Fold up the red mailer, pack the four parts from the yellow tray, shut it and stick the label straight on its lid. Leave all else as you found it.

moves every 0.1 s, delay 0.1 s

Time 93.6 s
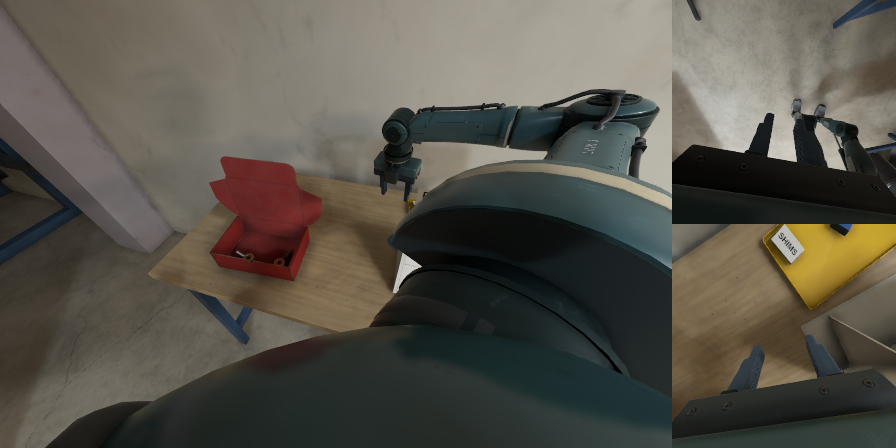C546 R545606381516598512583493445059e592534327 L388610220500600500570500572029e393539146 E454546

R564509523505519498500e507496492
R564511521504519498504e505499494
R564513518504518498500e503501497
R565515514504517498500e501499499
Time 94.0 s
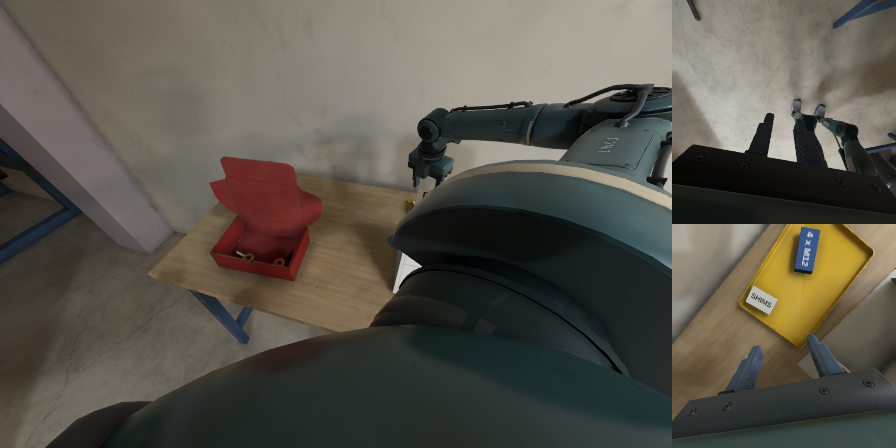C546 R572610391522597512563495423063e595532323 L388610220500600501570500572029e393539146 E454546

R565516511504516498500e500501500
R564519508503515498500
R556528507503513499500
R547538505503511499503
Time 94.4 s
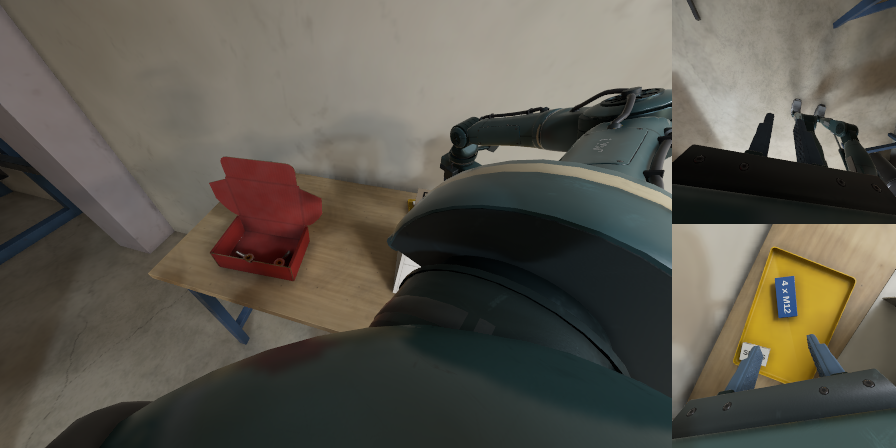C546 R600617397527596510543498410063e595533324 L388610220500600500570500572029e393539146 E454546

R529540503502507499500
R512534502
R501521500
R499508500
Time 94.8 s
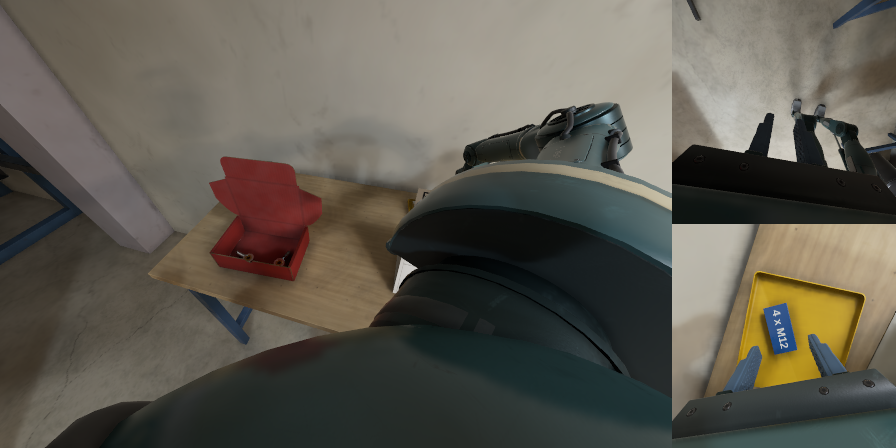C546 R614633398530595510532500405066e589540330 L388610220500600500570500572029e393539146 E454546

hold
hold
hold
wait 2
R502509503500500500497
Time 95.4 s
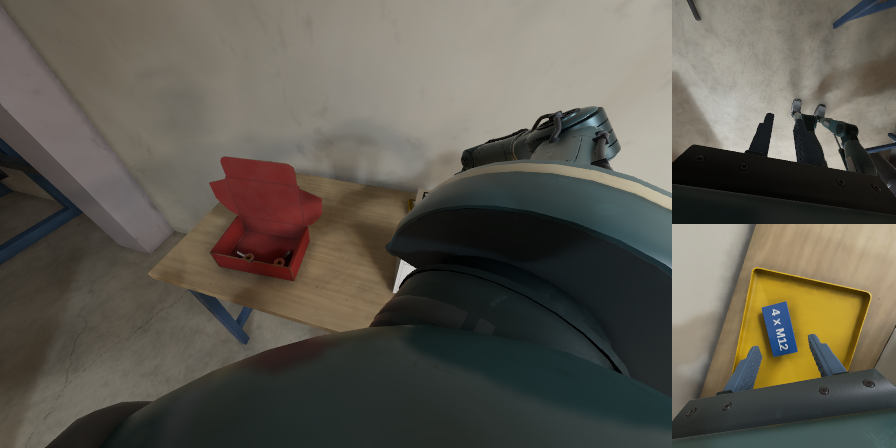C546 R614635398530595510532500405066e588541331 L388610220500600500570500572029e393539146 E454546

R505519505500501501500
R506526506
R507526505
R506522503
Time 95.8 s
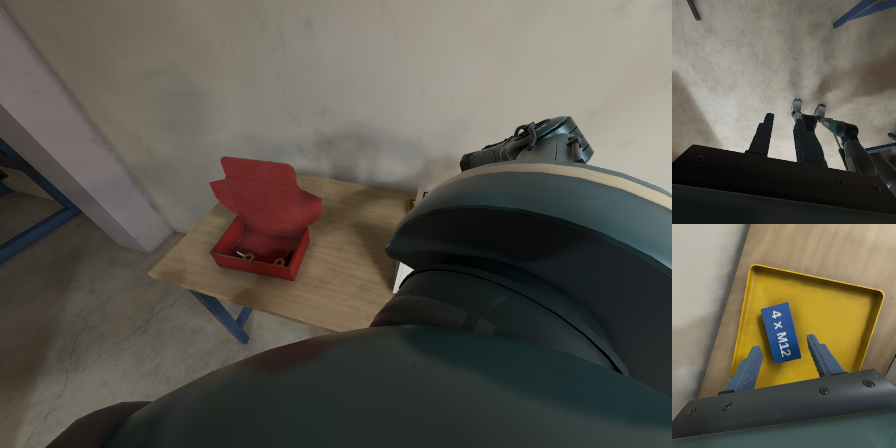C546 R616641400529595509531500405063e584547334 L388610220500600500570500572029e393539146 E454546

R504515502
R502507501
hold
hold
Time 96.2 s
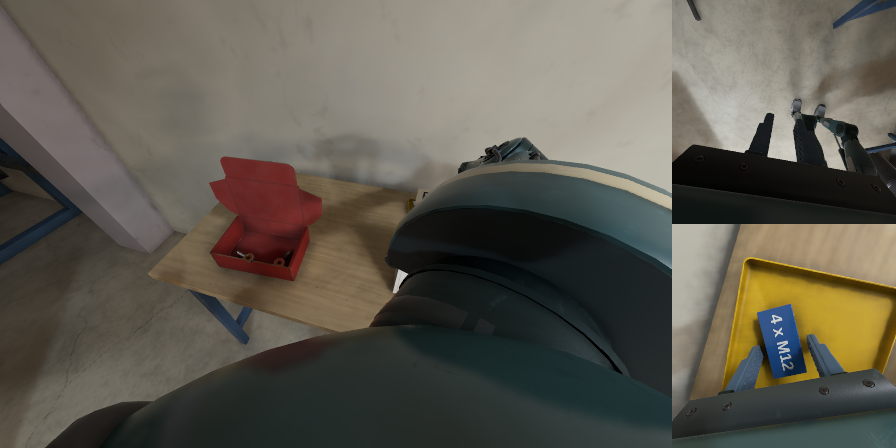C546 R617648401529595509531500405063e578555337 L388610220500600500570500572029e393539146 E454546

R500500500501500500495
hold
R501500500500500500495
R500500500499500500495
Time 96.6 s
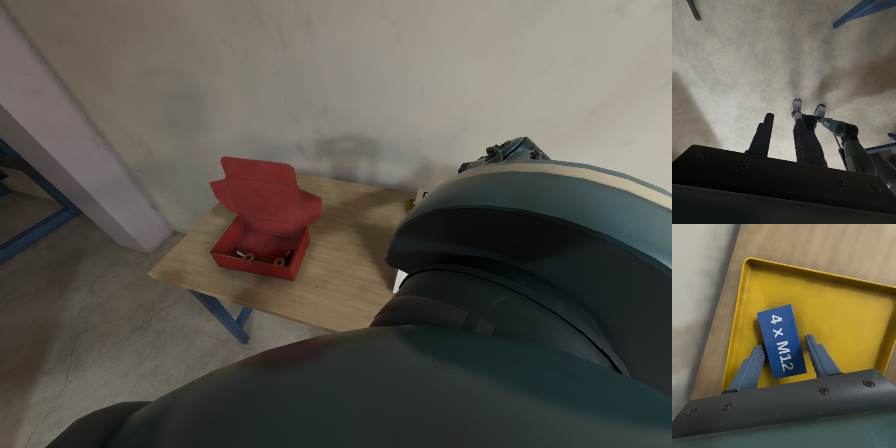C546 R617648401529595510531501405058e579555337 L388610220500600500570500572029e393539146 E454546

R500500500500500500495
R500500500500500500495
R500500500500500500495
R500500500500500500495
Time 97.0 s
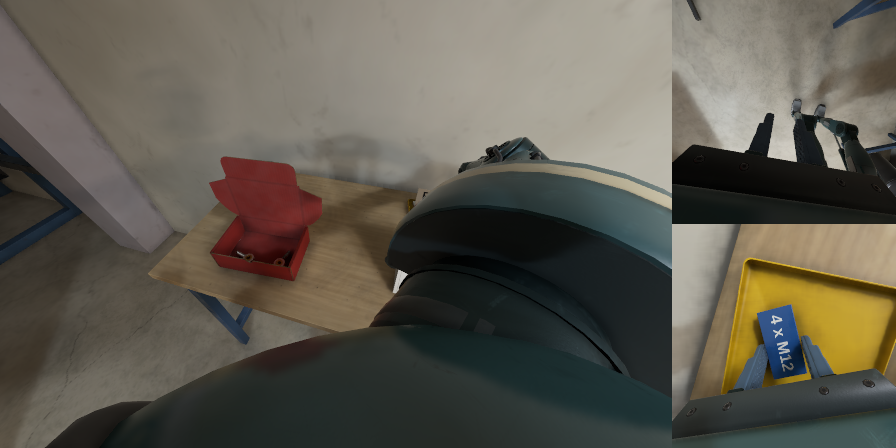C546 R618648401529595510531500405048e578555337 L388610220500600500570500572029e393539146 E454546

R500500500500500500495
hold
R500500500500500500495
R500500500500500500504
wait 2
R500491500
R500479500
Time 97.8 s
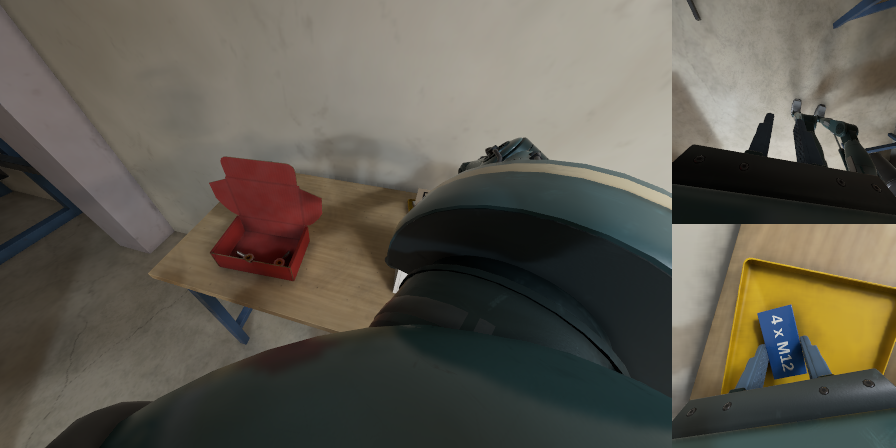C546 R617648401529595510532500405045e578555337 L388610220500600500570500572029e393539146 E454546

R501459500
R497445500
R486441501500497500500
R471446503500494500500
